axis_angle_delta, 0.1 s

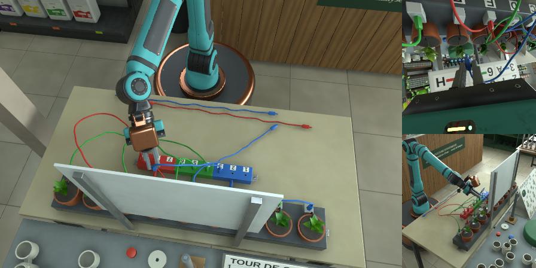R 815 -11 205, 74 34 -58, -42 91 0, 15. Camera 1138 201 1023, -48 -10 -87, -17 99 -2

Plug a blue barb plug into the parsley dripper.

position: 1.6 0.3 -6.4; rotation: 0.30 -0.72 -0.62 6.2; gripper: 0.0
